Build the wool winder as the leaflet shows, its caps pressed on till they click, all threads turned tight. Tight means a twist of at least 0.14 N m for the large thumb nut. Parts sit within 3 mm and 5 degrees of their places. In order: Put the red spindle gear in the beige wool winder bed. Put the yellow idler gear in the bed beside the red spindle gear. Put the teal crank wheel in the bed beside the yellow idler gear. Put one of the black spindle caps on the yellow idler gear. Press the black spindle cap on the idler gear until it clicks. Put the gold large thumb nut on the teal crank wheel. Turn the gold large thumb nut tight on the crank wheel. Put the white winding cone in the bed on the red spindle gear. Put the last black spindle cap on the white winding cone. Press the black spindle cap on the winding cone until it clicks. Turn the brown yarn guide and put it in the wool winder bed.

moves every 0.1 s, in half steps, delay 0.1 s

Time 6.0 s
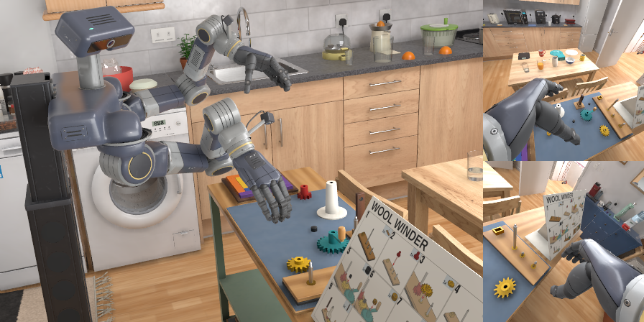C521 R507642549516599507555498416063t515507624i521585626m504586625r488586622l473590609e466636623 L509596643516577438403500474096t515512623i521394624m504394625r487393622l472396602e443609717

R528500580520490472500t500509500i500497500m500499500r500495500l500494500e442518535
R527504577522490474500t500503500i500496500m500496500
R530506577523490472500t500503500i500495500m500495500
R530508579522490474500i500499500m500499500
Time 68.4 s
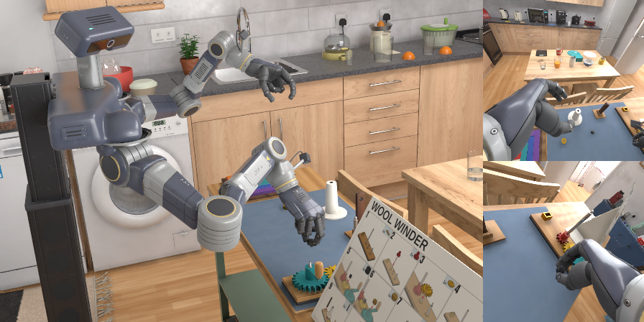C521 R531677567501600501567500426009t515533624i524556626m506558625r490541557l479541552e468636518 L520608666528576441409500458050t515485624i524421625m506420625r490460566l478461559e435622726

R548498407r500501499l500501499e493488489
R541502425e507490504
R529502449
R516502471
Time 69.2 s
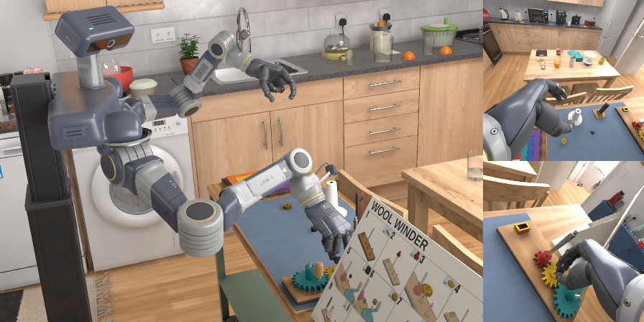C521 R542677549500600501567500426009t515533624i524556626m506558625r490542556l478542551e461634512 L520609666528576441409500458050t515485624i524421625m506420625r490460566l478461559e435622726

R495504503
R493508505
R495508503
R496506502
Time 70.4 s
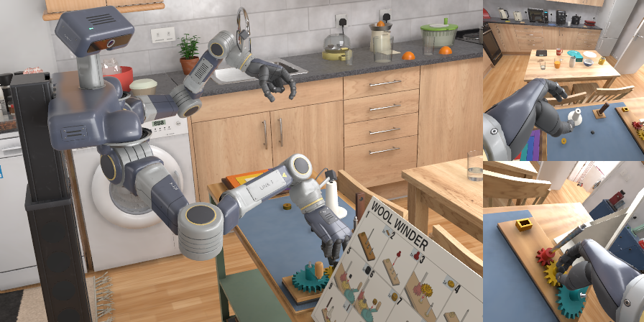C521 R541681550500600500567500425009t514533624i524556626m506558625r490542556l478542551e461637513 L520609666528576441409500458050t515485624i524421625m506420625r490460566l478461559e435622726

hold
Rt502509498i498493498m500497499r500501500
Rt501503499i499498499m500499499
Rt500499500i500501500m500501500r500499500
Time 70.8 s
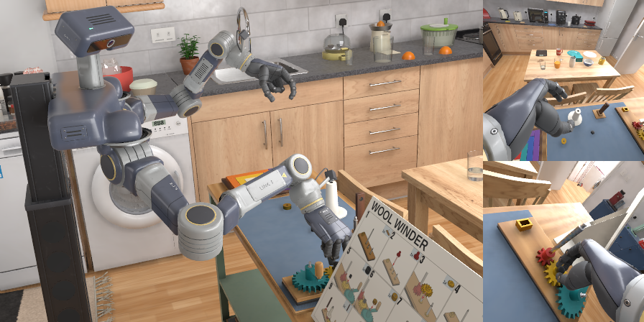C521 R541681550500600500567500425009t514533625i524557626m506558625r490542556l478542551e461637513 L520609666528576441409500458050t515485624i524421625m506420625r490460566l478461559e435622726

Rt500498500i500502500m500502500r500499500
Rt500497500i500503500m500503500
hold
Rt500499500m500502500
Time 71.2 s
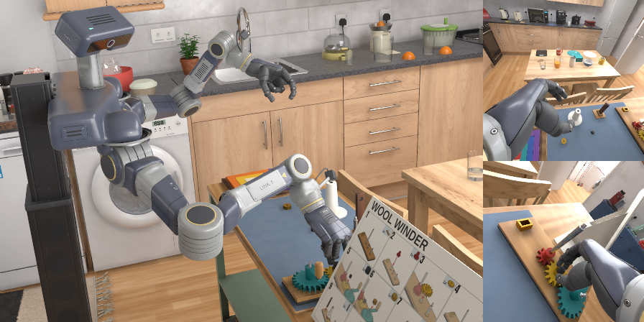C521 R541681550500600501567500426016t514530625i524560626m506562625r490542556l478542551e461637513 L520609666528576441409500458050t515485624i524421625m506420625r490460566l478461559e435622726

Rt500501500
Ri500503500m500499500r500500502l500499501
R496498499t501501500i500503499m500499500l500498503
R496496499i500502499r500499506l501498506
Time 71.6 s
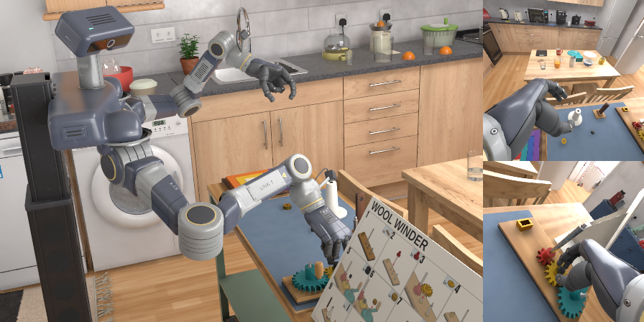C521 R541681550500600500567500426016t514530625i524562626m506562625r490541557l478541551e461637513 L520609666528576441409500458050t515485624i524421625m506420625r490460566l478461559e435622726

R496492499r500499504
R496490499m500501500
R496492499r500500502l500500502
Rt500501500i500499500
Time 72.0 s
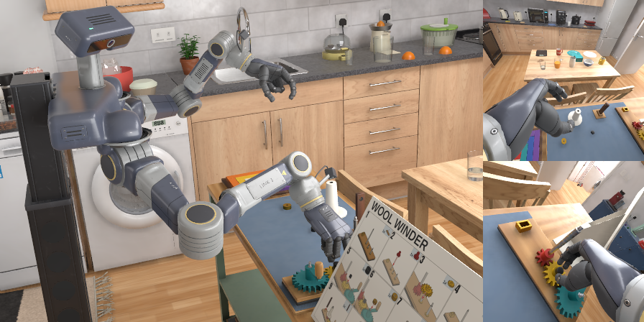C521 R541679550500600501567500426017t515531625i524563625m506562625r490540562l479539557e461636513 L520609666528576441409500458050t515485624i524421625m506420625r490460566l478461559e435622726

Rr500500502l500500502
Rr500500502
hold
Rr500500502l500500501
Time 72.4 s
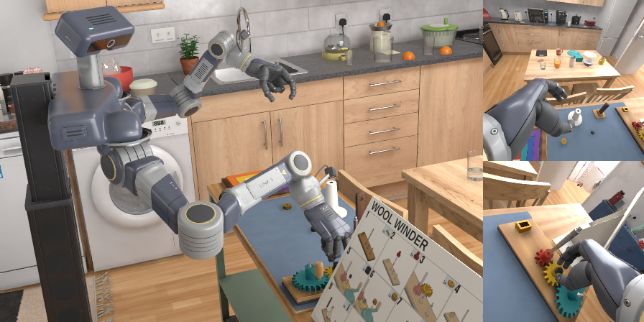C521 R541679550500600500567500426016t515531625i524562625m506563625r490540565l479539559e461636513 L520609666528576441409500458050t515485624i524421625m506420625r490460566l478461559e435622726

Rt500506500i500495500m500495500
R497502497
Rt500506500i499495500
Rt500501500i499495500m500495500
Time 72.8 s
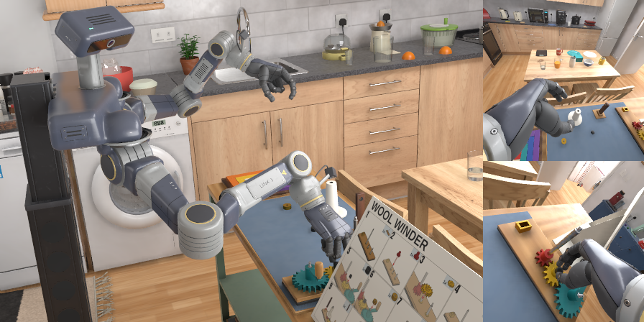C521 R541679550500600500567500426008t515535625i524557625m506558625r490540566l478539559e461636513 L520609666528576441409500458050t515485624i524421625m506420625r490460566l478461559e435622726

R496504499i500495500
R496508499t500500499i500494500m501500500
R496514499t501510497i499497498m500498498
R494520501t501513496m500498498r500500498l501500499
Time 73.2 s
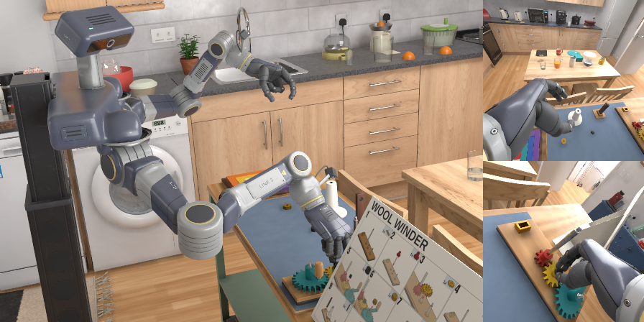C521 R542679549501600500567500426007t515533625i524554626m506556625r490540566l478539559e461636512 L520608666528576441409500458050t515485624i524421625m506420625r490460566l478461559e435622726

R494524501l501500498
R496528499t501511497r500500497
R496528499i499496499m500496499l500500498
hold
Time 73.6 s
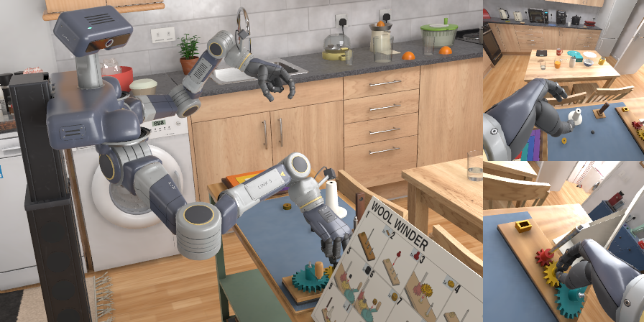C521 R541680550502600500567499426006t515535624i524556625m506558624r491540563l479539557e461637513 L519608666528576441409500458050t515485624i524421625m506420625r490460566l478461559e435622726

R497522497e532498527
R497514497
R496506499
R496500499
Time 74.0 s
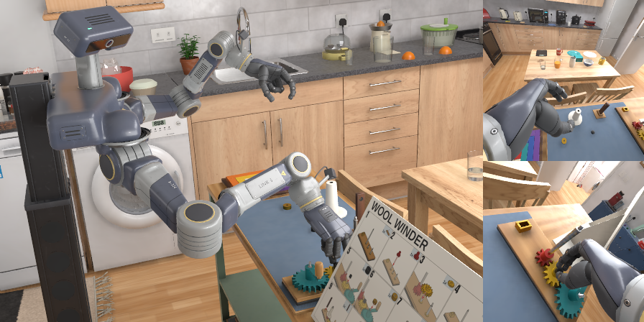C521 R541680550501600500567500426005t515536624i524555625m506558625r491540563l479539557e461636512 L520609666528576441409500458050t515485624i524421625m506420625r490460566l478461559e435622726

R496498499
hold
Rt501508498
Rt501508498i500497499m500495498r499501499l500500499
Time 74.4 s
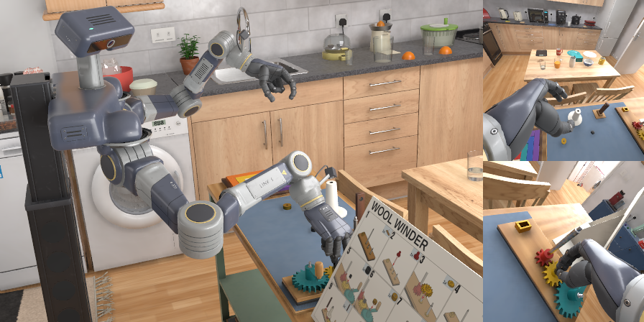C521 R541679550500600501567500426000t515540623i523553625m506557625r491540563l479539557e461635512 L520609666528576441409500458050t515485624i524421625m506420625r490460566l478461559e435622726

Rt501509497
Rt501505498i500499499m500497498
Rt500492500i500510501m500507499r500500501l500500501
Rt500477501i500517501m500519500r500500502l501499502
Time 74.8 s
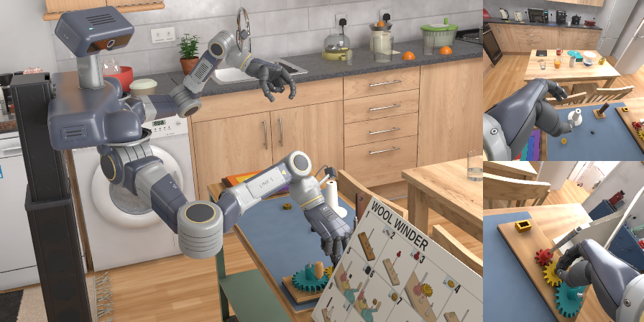C521 R541679550500600501567500426001t515540623i524555625m507559625r490541562l478539556e461635512 L520608666528576441409500458050t515485624i524421625m506420625r490460566l478461559e435622726

Rt500473501i500521501m500517500l501499503
Rt500479500i500518500m500516500r500500502l500500502
Rt500490500i500512500r500500502
Rt500497500l500500501
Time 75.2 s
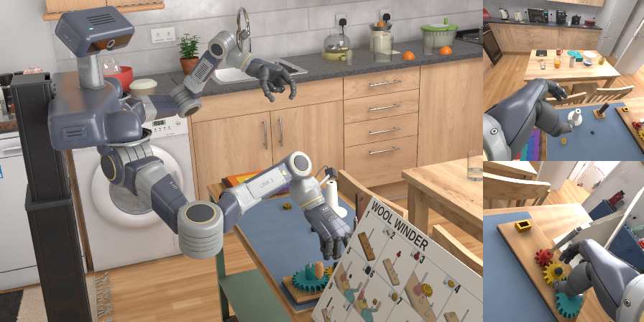C521 R541679549500600500567500426047t515515624i524577626m507578625r490541564l479539559e461635512 L520609666528576441409500458050t515485624i524421625m506420625r490460566l478461559e435622726

Rr500499501
hold
hold
R492494504
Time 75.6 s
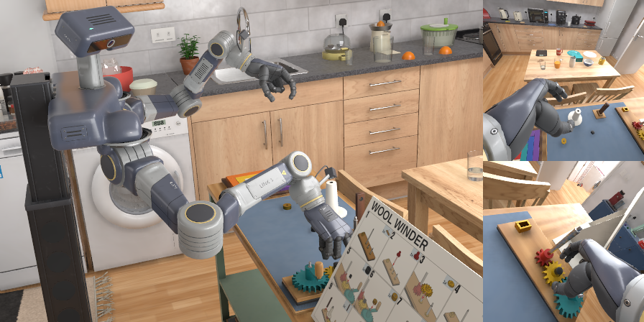C521 R541679550500600500567500426052t515513624i524580626m507581625r490540566l479539559e461635512 L520609666528576441409500458050t515485624i524421625m506420625r490460566l478461559e435622726

R487482510
R471474528500494500500
R451474556500486500500e536492529
R441480578500482500500e540492533
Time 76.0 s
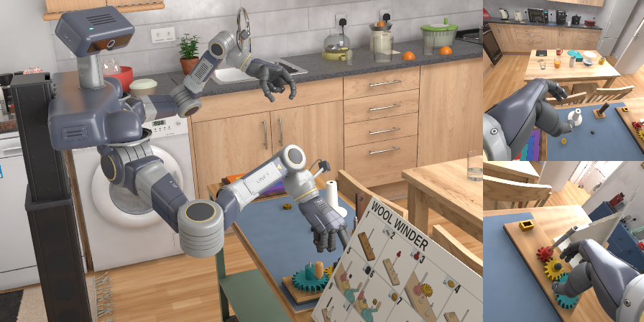C521 R537675554500600500569500428052t515513624i524580626m507581625r490540566l479539559e462635512 L520609666527576441409500458050t515485624i524421625m506420625r490460566l478461559e435622726

R439486590500478500500e548496542
R442492595500474500500e551502548
R447498596500470503500e554504554
R451502600500468503500e557502563
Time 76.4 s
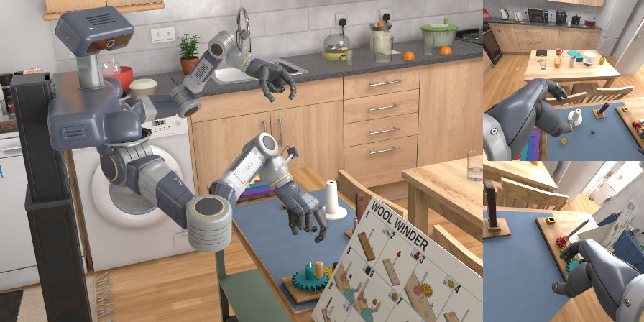C521 R525672574501600500581499441052t515513624i524580626m507581625r490540566l479539559e466634516 L520609666528576441409500458050t515485624i524421625m506420625r490460566l478461559e435622726

R456504604502468501500e558502568
R463506604500468500500e557502575
R469506607500466500500e554502579
R473508608502466501500e549502582
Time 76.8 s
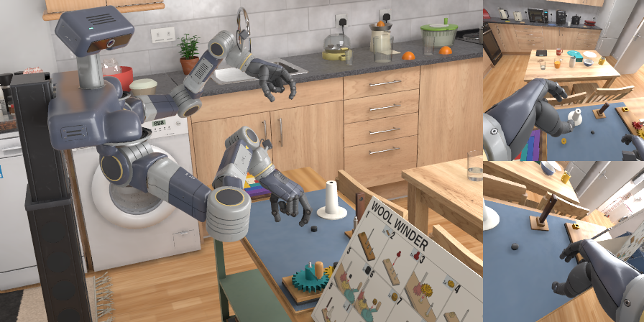C521 R517673597500600500593500463052t515513624i524580626m507581625r490540566l479539559e475634526 L520608666528576441409500458050t515485624i524421625m506420625r490460566l478461559e435622726

R479510607502466501500e544500585
R485510609500466500500e540498587
R491512609500468500500e534500588
R496512608502468501500e527500587
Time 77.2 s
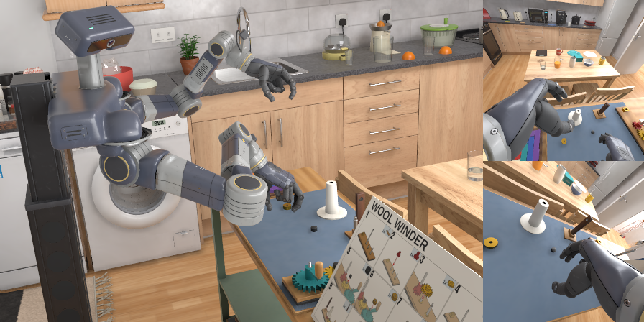C521 R514675621500600500599500488052t515513624i524580626m507581625r490540566l479539559e484633542 L520609666528576441409500458050t515485624i524421625m506420625r490460566l478461559e435622726

R502512608503470500500e521498585
R508514607501472498500
R514516605501474498500
R517516592503480500500
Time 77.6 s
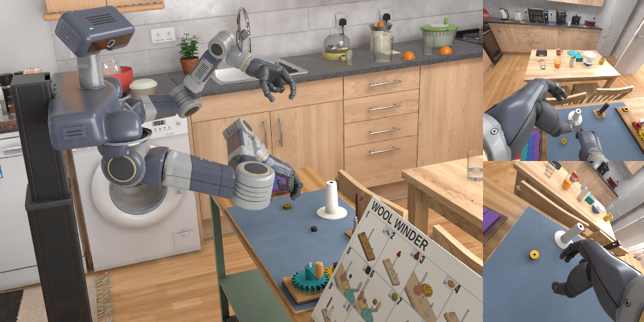C521 R515678645500600500599500511052t515513624i524580626m507581625r490540566l479539559e489632560 L520609666528576441409500458050t515485624i524421625m506420625r490460566l478461559e435622726

R515514567501486498500
R511512540501492498500e499502546
R506508518503496500500e498502527
R501504506e499502517
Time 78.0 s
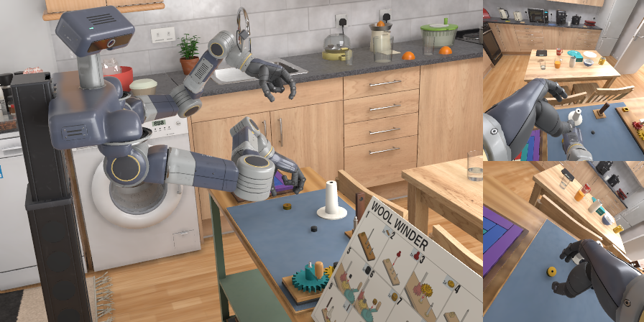C521 R519681658500600500598500520052t515513624i524580626m507581625r490540566l479539559e489633572 L520609666528576441409500458050t515485624i524421625m506420625r490460566l478461559e435622726

Re499506514
R497500497500500500500
R497500497
hold
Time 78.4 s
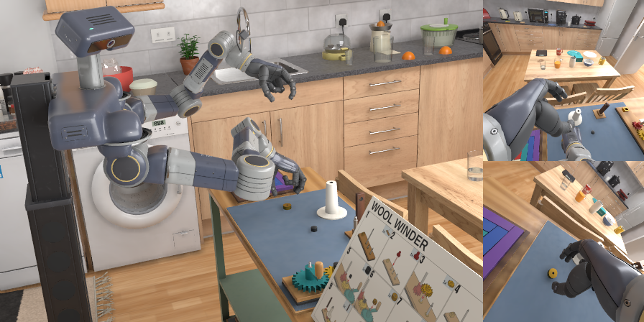C521 R519681659500600501598500521052t515513624i524580626m507581625r490540566l479539559e489632572 L520609666528576441409500458050t515485624i524421625m506420625r490460566l478461559e435622726

hold
hold
R495502496
hold
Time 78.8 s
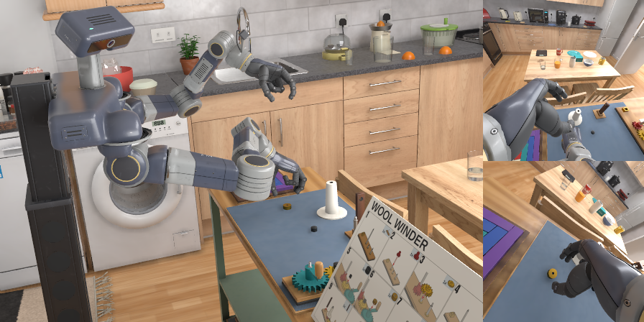C521 R519681659500600501598500521052t515513624i524580626m507581625r490540566l479539559e489633572 L520609666528576441409500458050t515485624i524421625m506420625r490460566l478461559e435622726

R497502497
hold
hold
hold
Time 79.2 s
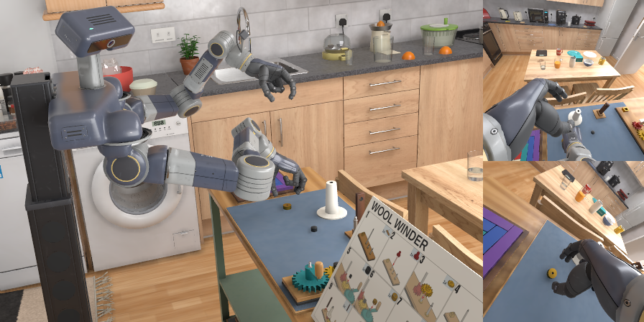C521 R520681659500600501598500521052t515513624i524580626m507581625r490540566l479539559e489633572 L520609666528576441409500458050t515485624i524421625m506420625r490460566l478461559e435622726

Re492530516
Re482560522
Re477570525
Re474564528
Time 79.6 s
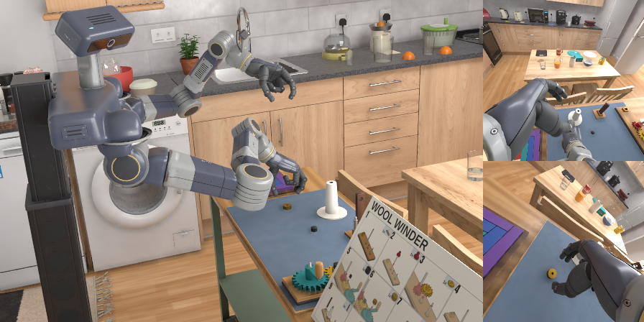C521 R520681659500600501598500521052t515513624i524580626m507581625r490540566l479539559e488639572 L520609666528576441409500458050t515485624i524421625m506420625r490460566l478461559e435622726

Re473558530
Re472554534
Re472546534
hold
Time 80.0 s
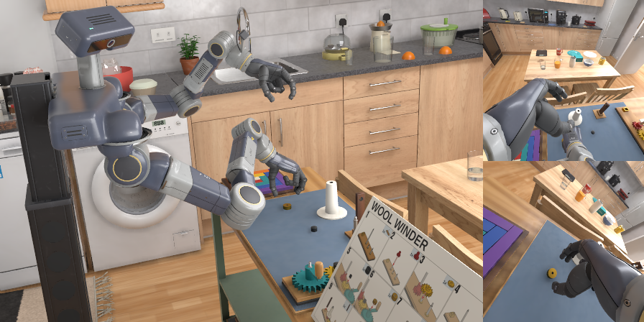C521 R520681659499600501598500520052t515513624i524580626m507581625r490540566l479539559e482653576 L520609666528576441409500458050t515485624i524421625m506420625r490460566l478461559e435622726

hold
hold
R496514499t500506500i500495500m500495500
R496528499
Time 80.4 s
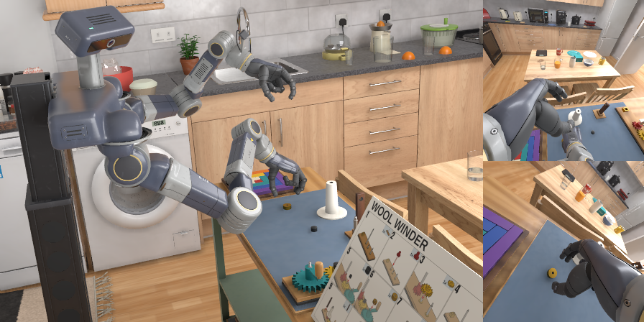C521 R519682659500600501598500521052t515513624i524580626m507581625r490540566l479539559e479656578 L520609666528576441409500458050t515485624i524421625m506420625r490460566l478461559e435622726

R497536497i500495500m500495500
R497538497t500504500i500494500m500495500
R496534499t500504500i500494500m500495500
R496526499i500494500m500495500
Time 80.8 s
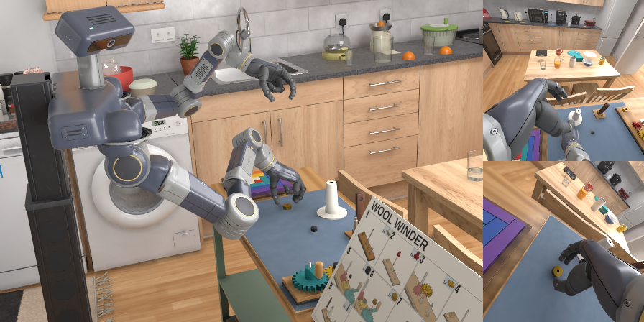C521 R519690659500600501598500521037t515520624i524572626m507573625r490540566l479539559e477661576 L520609666528576441409500458050t515485624i524421625m506420625r490460566l478461559e435622726

R497518497t500504500i500493500m500495500
R495510496t500504500i500494500m500495500
R495504496t500504500i500493499m500495500
Rt499504500i500493499m500495500
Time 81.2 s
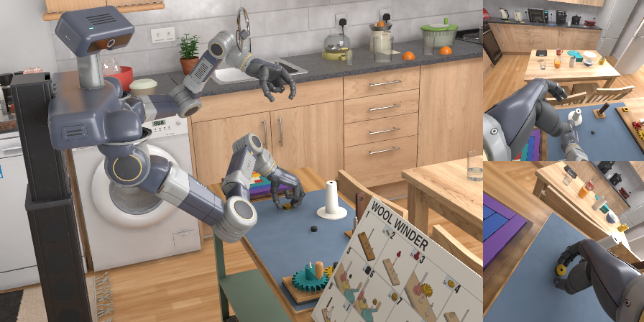C521 R519692659500600501598500520026t516525624i524565626m507566625r490540566l479539559e476662576 L520609666528576441409500458050t515485624i524421625m506420625r490460566l478461559e435622726

Rt499504500i500493499m500495500
Rt499505500i500495500m500495500
Rt499500500i499501500m500495500
Rt500505498i499499499m500499499
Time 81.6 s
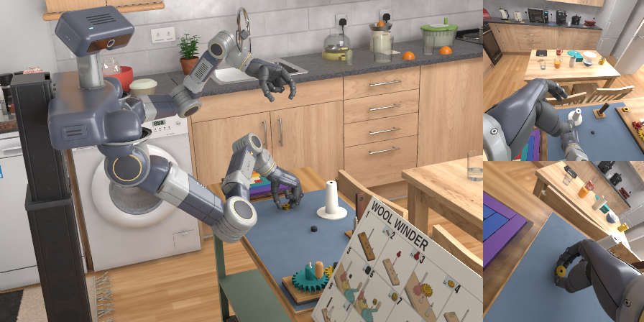C521 R519692659500600501598500520020t515526625i524560626m507562626r490540566l479539559e476662576 L520609666528576441409500458050t515485624i524421625m506420625r490460566l478461559e435622726

R497500497t501510497i499496498m499498498r500501498l500501498
R497488487t501512497m499497498r500500497l501500497
R497472472498496499500t500509498m500497499r500500497l501501497
R498466439498486499500r500500497l501501497
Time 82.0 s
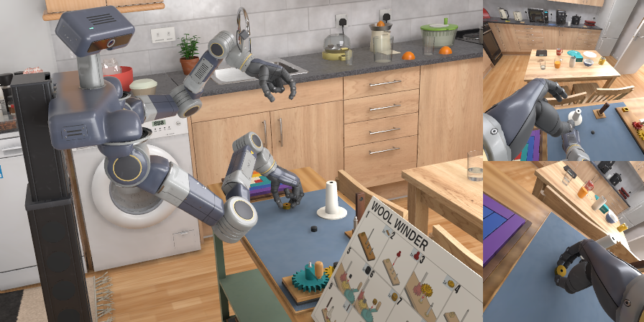C521 R520689656500600500598500521019t515528624i524561625m506563625r490540563l479539557e476661574 L520609666528576441409500458050t515485624i524421625m506420625r490460566l478461559e435622726

R500468412500474500500m500496499r500500497
R502474400500468500500t501508498i499495499r500500497l500500498e489506413
R502478400500466500500t502509498m500495498r500501497l500500498e485502415
R501482408500464500500t502510498m500495498l500500498e481500425
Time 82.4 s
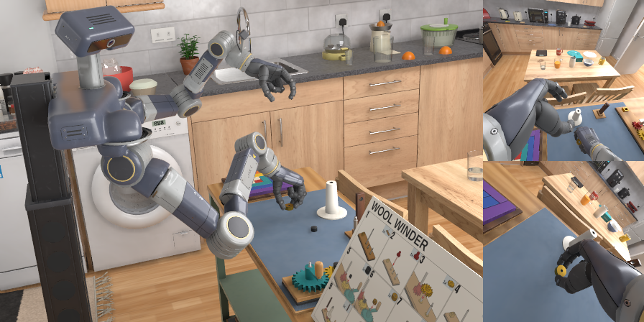C521 R520684638500600500592499539019t515528624i524561625m506563625r490540560l479540554e474664559 L520609666528576441409500458050t515485624i524421625m506420625r490460566l478461559e435622726

R500486412499462502500i499494498r500501497l500501498e478498435
R499486416499462502500l500501498e480494445
R499486419500464500500r500501498e485488452
R501488420500464500500
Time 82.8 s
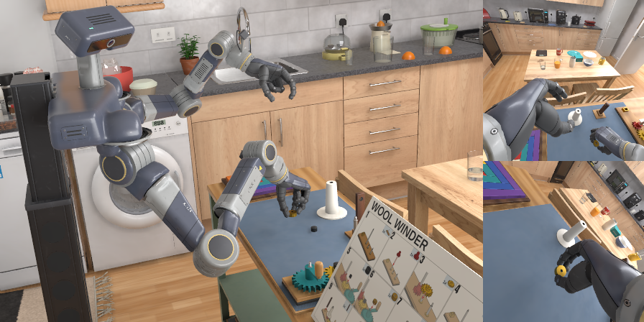C521 R521679617500600501575499566019t515528624i524560625m507562625r490542557l478541552e464666538 L520609666528576441409500458050t515485624i524421625m506420625r490460566l478461559e435622726

R501488420499464502500
R501490423499462502500t502511497r499501499l500501499
R500490425500462500500
R499490426500464500500
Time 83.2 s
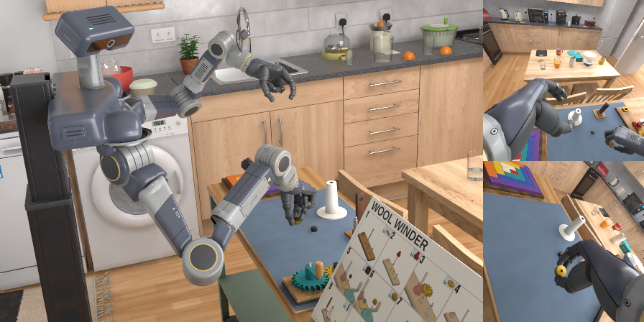C521 R522677600500600501554499584019t515528624i524560625m507562625r490543556l478542551e458664529 L520609666528576441409500458050t515485624i524421625m506420625r490460566l478461559e435622726

R499490426500464500500
R500490425500462500500
R500490422500462500500e527460486
R501490420499462502500
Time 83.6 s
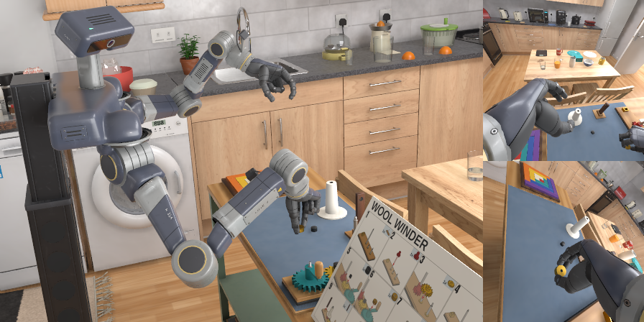C521 R523675586500600501532499595018t516528624i524561625m507562625r489543556l478542551e456662524 L520609666528576441409500458050t515485624i524421625m506420625r490460566l478461559e435622726

R501490418499464502500
R499492416500464500500
R498492411500464500500
R498492405500464500500e539442493
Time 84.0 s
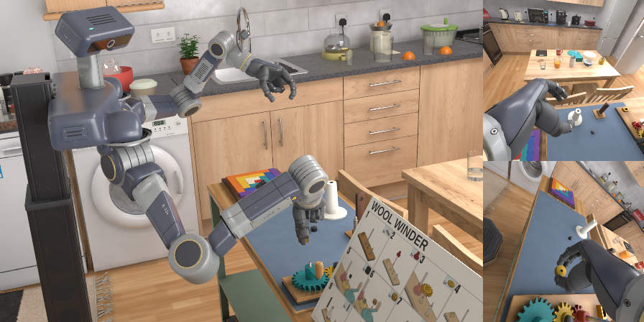C521 R524673567500600501505499600018t516528624i524561625m507562625r489543556l478542551e456656519 L520609666528576441409500458050t515485624i524421625m506420625r490460566l478461559e435622726

R499492406500464500500e538422485
R500496422498474499500e536426488
R497498443498484499500e537442499
R495502468500490500500e540462512
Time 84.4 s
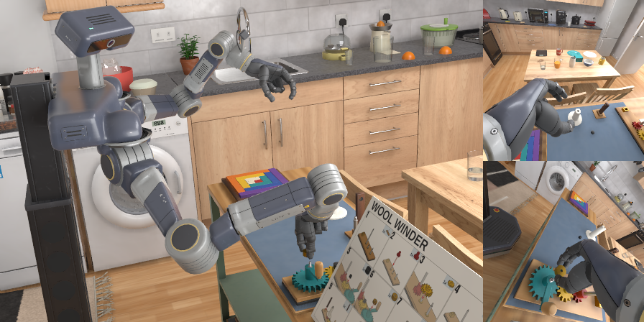C521 R525671548500600500483500598018t516528624i524561625m507562625r489543556l478542551e456645512 L520609666528576441409500458050t515485624i524421625m506420625r490460566l478461559e435622726

R496504486
hold
R496502502
hold
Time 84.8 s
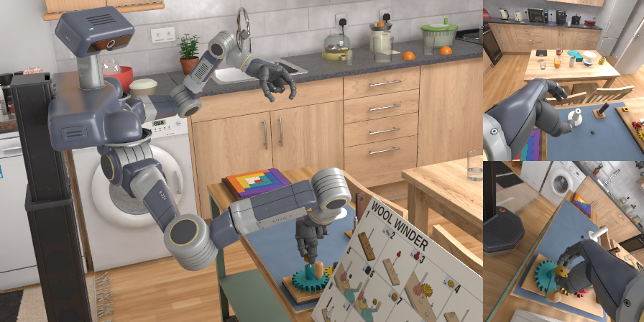C521 R525672545500600501480499598018t516528624i524561625m507562625r489543556l478542551e456642511 L520609666527576441409500458050t515485624i524421625m506420625r490460566l478461559e435622726

hold
hold
hold
R495500503
